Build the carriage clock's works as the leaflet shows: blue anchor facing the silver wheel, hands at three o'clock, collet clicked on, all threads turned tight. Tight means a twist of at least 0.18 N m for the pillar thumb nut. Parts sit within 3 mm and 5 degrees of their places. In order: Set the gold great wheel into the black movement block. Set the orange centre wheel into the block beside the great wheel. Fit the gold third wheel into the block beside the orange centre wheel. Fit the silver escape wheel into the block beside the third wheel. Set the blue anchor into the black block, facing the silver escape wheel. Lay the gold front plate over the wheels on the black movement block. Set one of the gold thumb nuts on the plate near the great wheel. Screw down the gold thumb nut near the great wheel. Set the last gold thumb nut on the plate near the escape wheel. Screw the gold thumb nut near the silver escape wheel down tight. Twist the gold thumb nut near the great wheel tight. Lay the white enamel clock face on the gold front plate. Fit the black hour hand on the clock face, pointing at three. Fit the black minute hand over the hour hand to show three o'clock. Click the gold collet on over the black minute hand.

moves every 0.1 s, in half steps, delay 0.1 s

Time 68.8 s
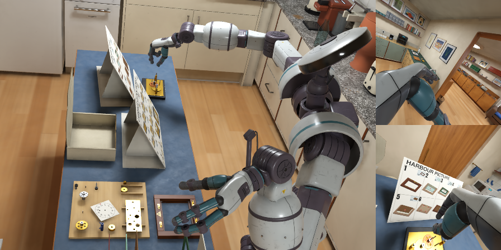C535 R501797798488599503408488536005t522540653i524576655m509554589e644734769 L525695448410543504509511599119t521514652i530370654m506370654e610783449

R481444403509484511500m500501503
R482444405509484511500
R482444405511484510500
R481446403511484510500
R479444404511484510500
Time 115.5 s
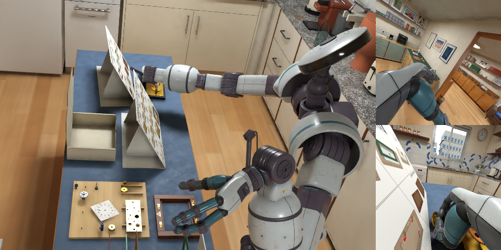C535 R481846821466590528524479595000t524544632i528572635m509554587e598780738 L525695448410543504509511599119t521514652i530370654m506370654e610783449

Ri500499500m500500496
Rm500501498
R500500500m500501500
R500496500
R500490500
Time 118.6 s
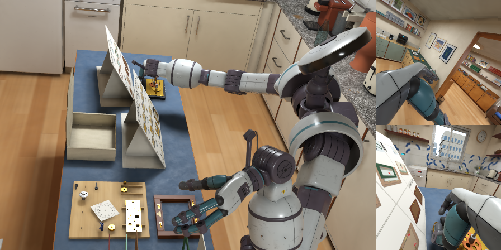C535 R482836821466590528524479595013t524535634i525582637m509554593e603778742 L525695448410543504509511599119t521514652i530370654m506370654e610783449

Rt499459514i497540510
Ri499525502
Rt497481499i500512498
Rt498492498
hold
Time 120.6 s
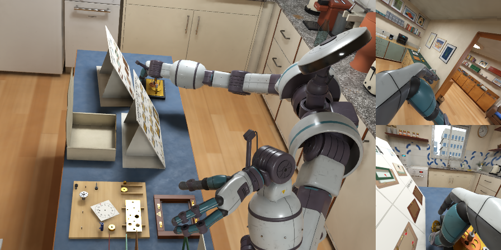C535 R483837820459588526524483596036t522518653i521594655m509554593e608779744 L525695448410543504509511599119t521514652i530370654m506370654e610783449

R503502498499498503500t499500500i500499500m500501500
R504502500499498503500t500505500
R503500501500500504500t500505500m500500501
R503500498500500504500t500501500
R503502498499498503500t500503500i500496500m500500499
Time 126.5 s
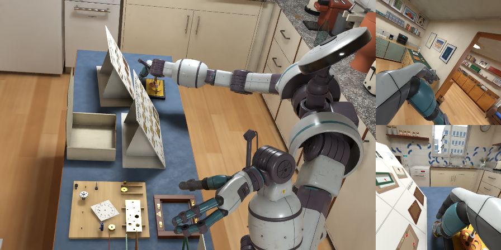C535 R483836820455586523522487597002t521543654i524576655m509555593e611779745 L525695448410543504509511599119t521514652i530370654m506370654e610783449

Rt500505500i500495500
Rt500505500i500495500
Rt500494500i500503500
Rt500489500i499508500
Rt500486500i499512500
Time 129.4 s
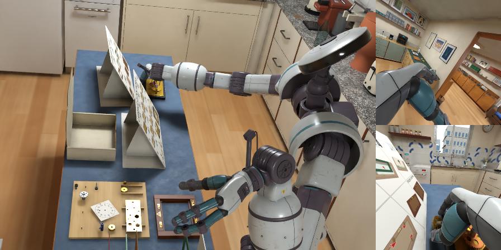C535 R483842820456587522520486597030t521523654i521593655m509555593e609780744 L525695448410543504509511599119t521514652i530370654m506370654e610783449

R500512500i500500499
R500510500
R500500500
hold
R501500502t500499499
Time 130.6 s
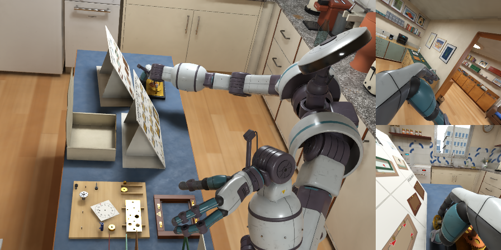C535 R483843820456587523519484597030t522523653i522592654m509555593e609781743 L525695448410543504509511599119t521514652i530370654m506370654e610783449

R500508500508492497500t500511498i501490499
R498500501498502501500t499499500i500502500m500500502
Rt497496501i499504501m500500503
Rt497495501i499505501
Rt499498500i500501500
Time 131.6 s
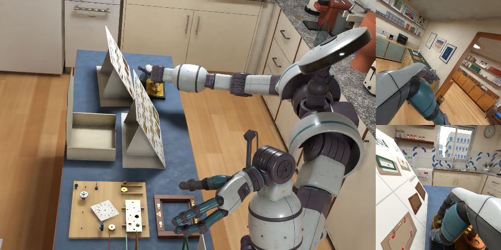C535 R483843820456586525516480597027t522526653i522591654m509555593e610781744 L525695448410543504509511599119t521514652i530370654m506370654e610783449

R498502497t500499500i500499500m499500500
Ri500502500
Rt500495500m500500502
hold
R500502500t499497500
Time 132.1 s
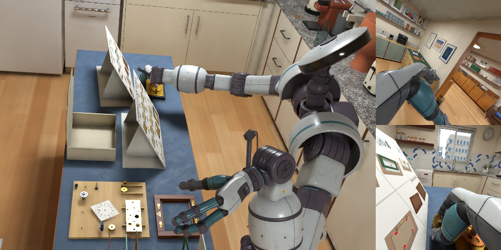C535 R483843819457586527516478596025t522527653i522590654m508554593e610782743 L525695448410543504509511599119t521514652i530370654m506370654e610783449

hold
Rt499501500i500499500
Rt499504500i500496500
hold
R500502500i500496500
Rt499500500i500499500
Rt500504499i501495499m500500498
Rt500508498i501492498m500499496
Rt500509498i501491498
Rt500509499i501491499m500500496
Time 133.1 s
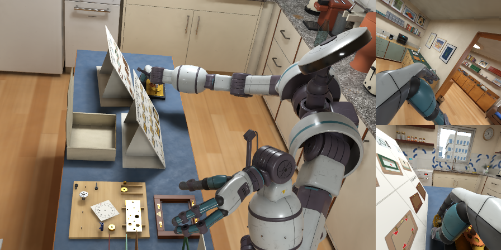C535 R483843819457586527516478596020t522530653i523586654m509554591e610782743 L525695448410543504509511599119t521514652i530370654m506370654e610783449

Rm500500496
Rm500500496
Ri501491498m500500496
hold
Rm500500496
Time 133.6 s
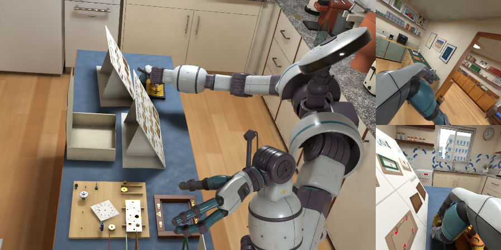C535 R483843819457586527516478596019t522531653i523586655m509554584e610782743 L525695448410543504509511599119t521514652i530370654m506370654e610783449

R498500501496500500500
R497500502491500501500
R495500503489502502500m500501498
R494500502491502504500
R494500502491502504500
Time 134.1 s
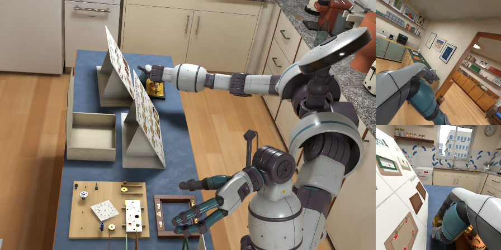C535 R482843819456587523517483597019t521531653i523586654m509554580e609781743 L525695448410543504509511599119t521514652i530370654m506370654e610783449

R495500503489500502500t501509498m500501499
R495498503489500502500
R496498500491500501500
Rt501510498i501490498
R498502501498500501500
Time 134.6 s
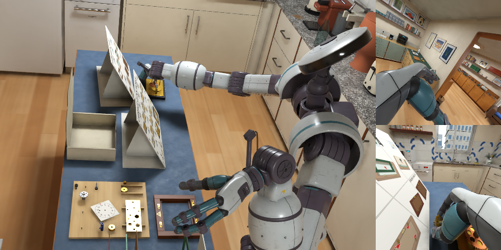C535 R481842819454588516518492598017t522533653i523584654m509555578e608780743 L525695448410543504509511599119t521514652i530370654m506370654e610783449

Rt500505499i501495499
hold
Rt500505499
Rt500506499i501495499
R503500501
R504502502
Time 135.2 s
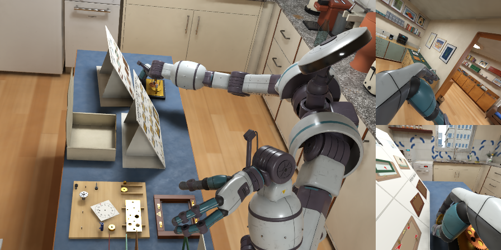C535 R481842819454587515518493598009t523537652i524578653m509555578e607780743 L525695448410543504509511599119t521514652i530370654m506370654e610783449

Rt500507499
Ri500495499
hold
Rt500506498
R501500502t500503499i500498499
Rt500499500i501500500
R503498505i500501500
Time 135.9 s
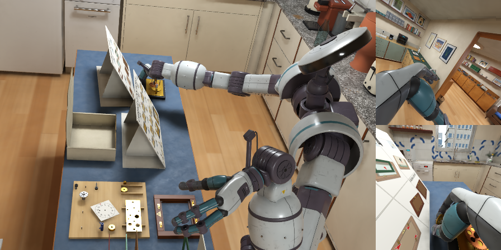C535 R481842820454587515518493598010t523537652i524578653m509555578e608780743 L525695448410543504509511599119t521514652i530370654m506370654e610783449

R504496509t500499500i500501500
Ri500502500
Rt500498500i500503500
R500500500t499492500i499508501m500499503
Rt499489500i498512501m500500507
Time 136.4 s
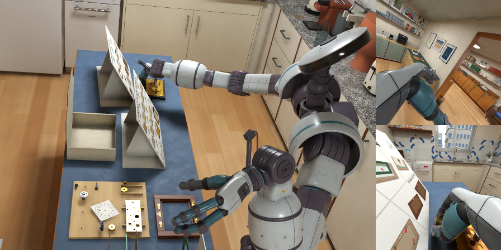C535 R481842821454588515518493598013t523535653i524580653m509555578e608780743 L525695448410543504509511599119t521514652i530370654m506370654e610783449

Rt499487500i498515501m500501509
Rt499491500m500500508
R500494500i499506500m500500506
R500486500t500497500m500499505
R503476501i499500500
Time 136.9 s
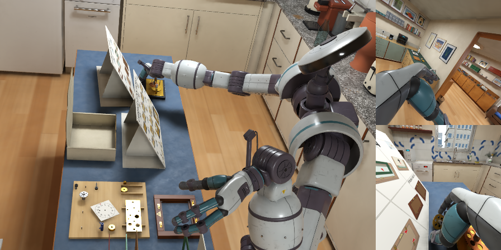C535 R481841821454587515518493598036t521520653i522597654m509555590e608779744 L525695448410543504509511599119t521514652i530370654m506370654e610783449

R504474500
R510472501
R513472501
R510480501
hold
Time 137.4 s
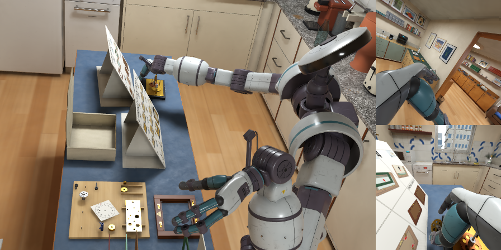C535 R483834821454587515518492598037t522519653i521597654m509554592e612778747 L525695448410543504509511599119t521514652i530370654m506370654e610783449

hold
R498500501
hold
hold
Ri500501500
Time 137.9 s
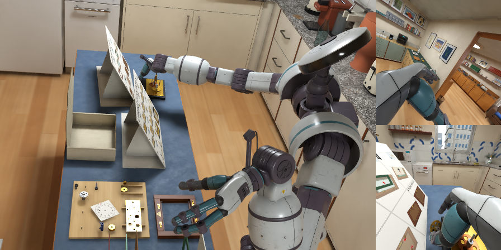C535 R484834821454587515518493598037t522519653i521597654m509554592e612778747 L525695448410543504509511599119t521514652i530370654m506370654e610783449

Rt500494501i500508501
Rt500483502i500519501
Rt500476501i500523500
Rt500476498i501520498
Rt500484497i501514497
hold
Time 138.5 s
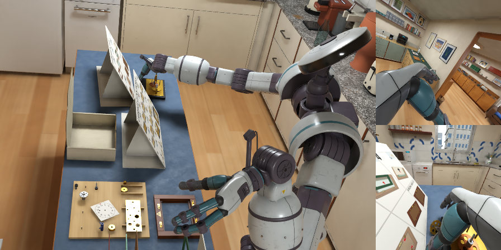C535 R484834821454588515518493598077t521492653i521624654m509554592e612778747 L525695448410543504509511599119t521514652i530370654m506370654e610783449

Rt500496499
hold
Rt500505501i500493502
Rt500509502i499489502
R500500500500502500500t500511501i500487501
Rt500511500i500488500
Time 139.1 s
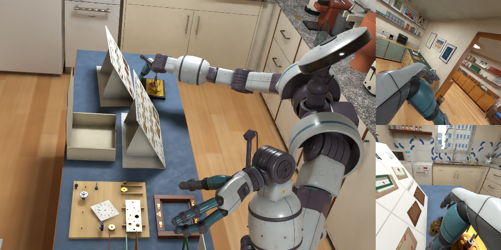C535 R484834821454588515518493598074t521493653i521620655m509554592e612778747 L525695448410543504509511599119t521514652i530370654m506370654e610783449

R500500500502502499500t500510500i500490500
R502500499502502499500t500510500i500490500
R501502497502504499500t500510500i500489494
Rt500510496i501489488
R499502498500504500500t501510490i502490484
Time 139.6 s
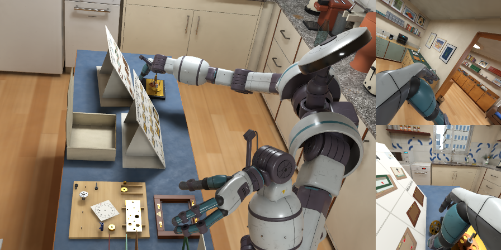C535 R484834821455588517521491597048t522509653i522601651m509554592e611778746 L525695448410543504509511599119t521514652i530370654m506370654e610783449

R500502500502504499500t502510485i503492487
R500502500502504499500t502508485i502491492
R502502499502504499500t501507489i501491497
R501502497502504499500t500508494i500497499
R501502497501504497500t500509498i500497500
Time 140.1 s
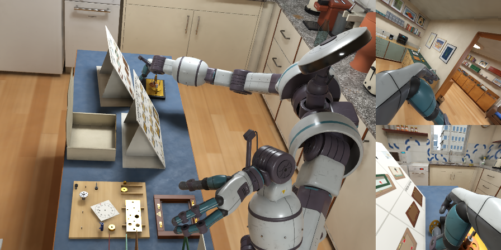C535 R484834821456588520524490597026t524524635i525586635m509554592e610778745 L525695448410543504509511599119t521514652i530370654m506370654e610783449

R500502500501506497500t500498502
R500502500502506499500t500495501i500499500
R501504497502504499500t500497499i500499500
R503504498502504499500t500504498
R502502499502506499500t500503499e492496498
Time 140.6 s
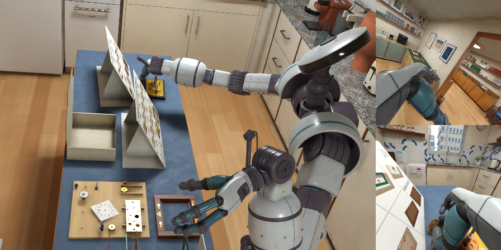C535 R484835821458588523528489595023t524526634i525584635m509554592e608779744 L525695448410543504509511599119t521514652i530370654m506370654e610783449

R501504497503506498500t500505500
R501504497503506498500t500501500i500499500
R502506496501506497500t500503499i500497499m500500499
R501504497502506499500t500501500i500499500m500500501
R502502499502506499500
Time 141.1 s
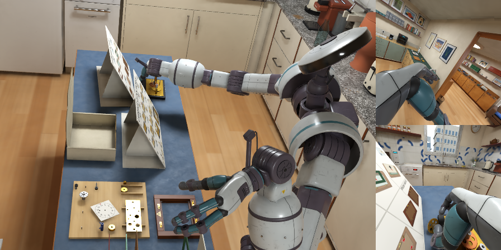C535 R485836820461588526533487594017t524531633i526582635m509554592e606779743 L525695448410543504509511599119t521514652i530370654m506370654e610783449

R503504498503508498500t500502500i500502500
R502502499503508498500i500501500
R501506497503506498500
R503506498501506497500
R502508496501508497500
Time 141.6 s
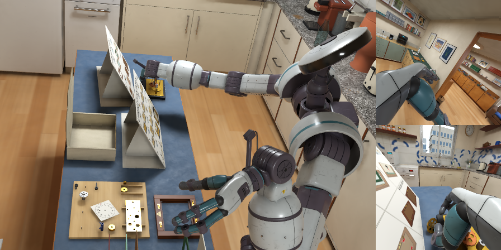C535 R486837820464588531538484591016t524533633i526584635m509554593e604780741 L525695448410543504509511599119t521514652i530370654m506370654e610783449

R502506496503508498500
R502506496503508498500
hold
hold
hold
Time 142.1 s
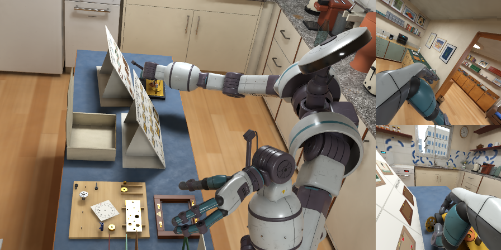C535 R486838819467588534543482589016t524533633i526584635m509554593e601781739 L525695448410543504509511599119t521514652i530370654m506370654e610783449

hold
hold
hold
R499500498
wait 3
R496512505
R494524509501500502500
R492528510
R495524510
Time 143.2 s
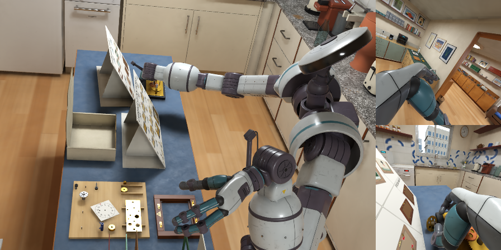C535 R485840820466588534543482589016t524533633i526584635m509554593e599781738 L525695448410543504509511599119t521514652i530370654m506370654e610783449

R494518509501500502500
R496514505
R497508502
hold
hold
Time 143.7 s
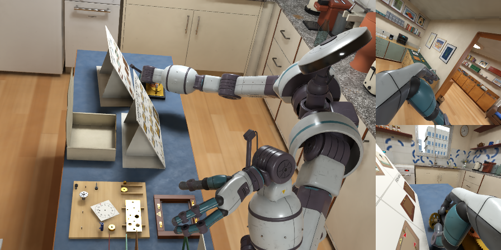C535 R484845822466587534543482589016t524533633i526584635m509554593e595781735 L525695448410543504509511599119t521514652i530370654m506370654e610783449

hold
Rt500503500i500497500
R501500502t500504500i500495500
R502500503t500504500
R503498505t500503500i501496500
R503498505
R502500506t500502500i500498500
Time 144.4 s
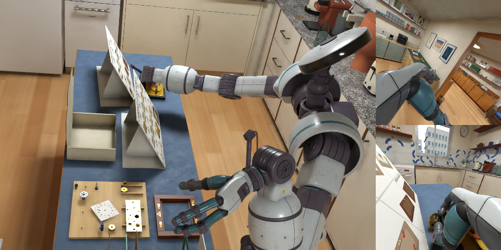C535 R484845822466587535543482588009t524537633i526579635m509554593e596781735 L525695448410543504509511599119t521514652i530370654m506370654e610783449

Rt500502500
R502500503t500499500i500499500m500500499
Rt500501499i501496499m500500497
R502500503t499500500i500500501m499500500
Rt500501500i500501500m500500501
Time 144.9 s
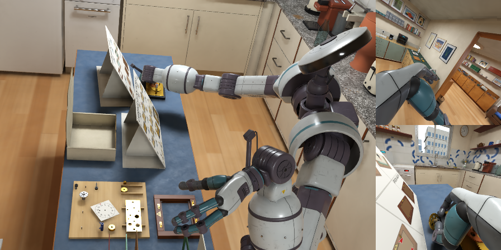C535 R485845824466587535543482588006t524538633i527576635m509554592e596781736 L525695448410543504509511599119t521514652i530370654m506370654e610783449

hold
hold
R497500499t500503500i500496500
R496502500t500505500
Ri500496500
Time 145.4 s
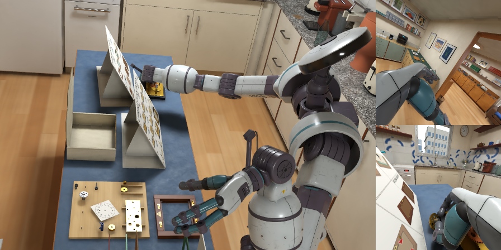C535 R485845824466587534543482588005t524540633i527576635m509554593e596781735 L525695448410543504509511599119t521514652i530370654m506370654e610783449

Rt500504500i500495500
Rt500498500
R500500500t500499499i500499499m500500499
Rt501502498i501499498m500500497
Rt501506498i501498498m500499496
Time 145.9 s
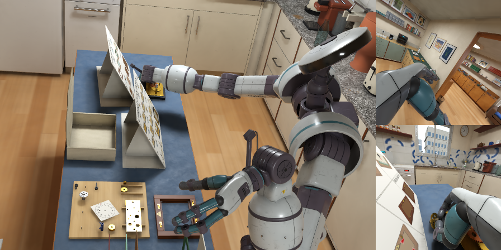C535 R484845824466587535543482588000t524542633i527570635m509554593e595781735 L525695448410543504509511599119t521514652i530370654m506370654e610783449

Rm500500496
Ri500496499m500500496
Rm500500496
Rt500504499m500500496
Ri501495498m500500496
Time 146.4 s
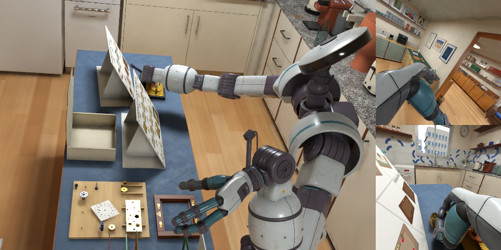C535 R484845824466587535543482588000t524544632i527571635m509554587e595781735 L525695448410543504509511599119t521514652i530370654m506370654e610783449

Rt501505498m500500496
Rt501506498i501494498m500500496
R500500500
Rt501507497i501494497m500501498
R500500500m500501498
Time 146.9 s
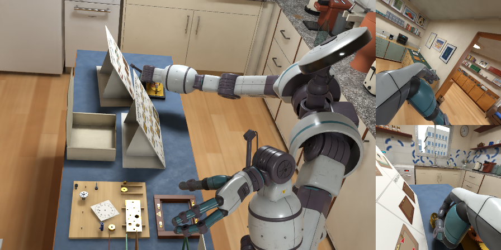C535 R484845824466587535543482588000t524544633i527570635m509554580e595781735 L525695448410543504509511599119t521514652i530370654m506370654e610783449

hold
Rm500501499
hold
hold
R500496500
R500494500
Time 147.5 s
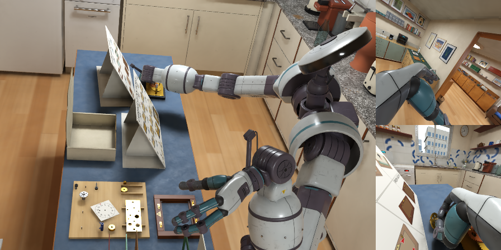C535 R484845824466587534543482588000t524544633i527570635m509556578e595781735 L525695448410543504509511599119t521514652i530370654m506370654e610783449

R500494500
R502494499t501505498i501496498
R502492499t500503499i500498499m500500501
R500488500m500499502
R500488500
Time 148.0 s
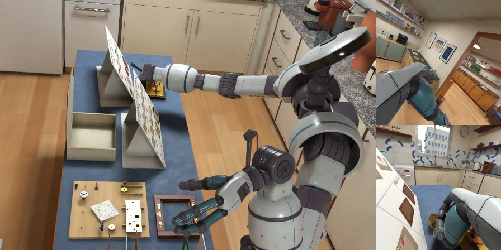C535 R484843824466587535543482588000t524545633i527570635m509556579e596781736 L525695448410543504509511599119t521514652i530370654m506370654e610783449

R500488500t501503499i501497499m500500502
R500488500
R500488500
hold
hold
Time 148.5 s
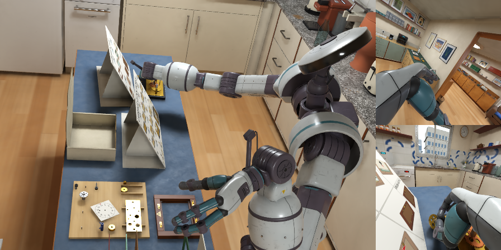C535 R484840824466587535543482588000t524545633i528570636m509556581e597780737 L525695448410543504509511599119t521514652i530370654m506370654e610783449

hold
R500496500500498496500
R498492501497494492500
R498488501497488488500
R499486503495486484500
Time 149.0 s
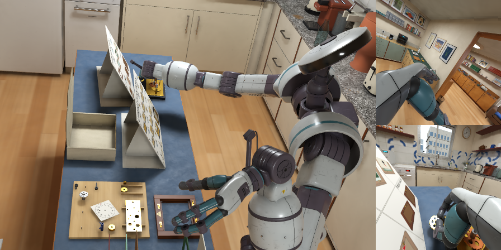C535 R484839824468589533540481590000t524545633i528570636m509556581e596779737 L525695448410543504509511599119t521514652i530370654m506370654e610783449

R499482503494484480500
R498478504492482477500t500504498i500497498
R498478501493478474500e493470514
R498476501492476472500
R499476503492476472500i501496498m500500499
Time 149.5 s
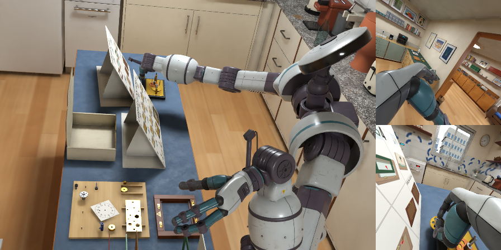C535 R485834824484596523517480596000t524545633i527570635m509556581e595772740 L525695448410543504509511599119t521514652i530370654m506370654e610783449

R499476503491476475500t501505498i501495498
R503476501495472477500i501496498m500500498
R504476500499468479500t501504498m500500499
R509478499501466483500
R511478498500466486500i500497498m500500501
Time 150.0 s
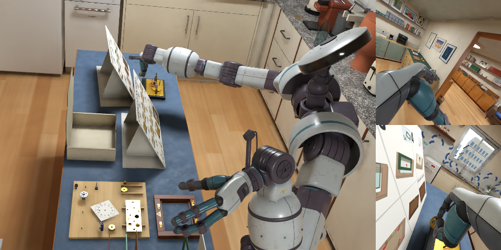C535 R486828824500598518488482598000t524545633i528570636m509556580e597768744 L525695448410543504509511599119t521514652i530370654m506370654e610783449

R511478498501466487500i501496498
R512480497501464487500t501505498m500499500
R509480496501464487500i501495498m500500499
R511478498501464487500t501506497i501494497
R512482497502464489500t501505498
